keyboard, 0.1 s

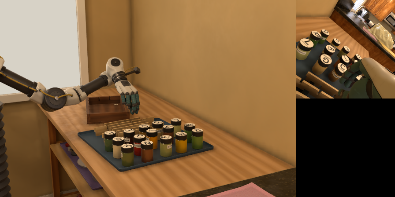R -70 518 1701, 10 98 -18, 48 -21 -85, 9, tips 15 35 124, 24 59 125, 6 59 126, -10 40 66, -21 39 60. Base. Camera 637, 0 26 96, 100 1 0

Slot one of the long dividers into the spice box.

> f17 x1
